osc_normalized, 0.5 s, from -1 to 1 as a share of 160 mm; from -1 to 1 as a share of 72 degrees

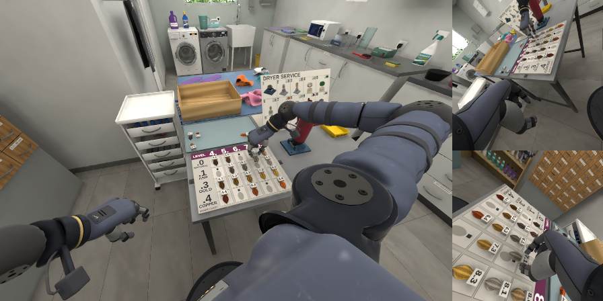R 354 -465 56, 1 -1 -100, 53 85 0, 9, tips 15 30 124, 16 64 125, 7 45 63, -10 41 57, -21 41 52. L 374 29 110, 2 -4 -100, -31 95 -5, 18, tips 15 -23 124, 15 -70 125, 6 -44 75, -10 -40 66, -22 -39 59. Base. Head -43 46. Camera 108 -55 552, 51 -47 -72, -68 -73 0

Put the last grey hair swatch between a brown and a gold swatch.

[-0.053, 0.018, -0.085, 0.003, -0.003, 0.035, 1.00, 0.000, 0.000, 0.000, 0.000, 0.000, 0.000, 0.000, 0.000, 0.000, -0.005, 0.008, -0.007, 0.000, 0.000, 0.000, 0.000, 0.000, 0.000, 0.000, 0.000, 0.000, 0.62, 0.000, 0.000, 0.000, 0.000, 0.000, 0.000, 0.000, 0.000, 0.000, 0.000, 0.000, 0.000, 0.000, 0.000, 0.000, 0.000, 0.000, 0.000, 0.000, 0.000]
